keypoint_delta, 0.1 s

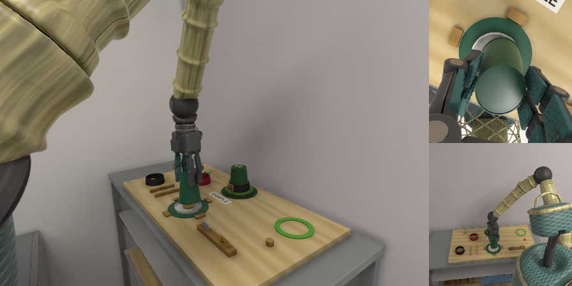R -93 284 770, 0 100 -1, 71 -1 -71, 52. Base. Camera 411, -1 22 97, 100 3 0

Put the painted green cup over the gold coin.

R494503502502499499496500505
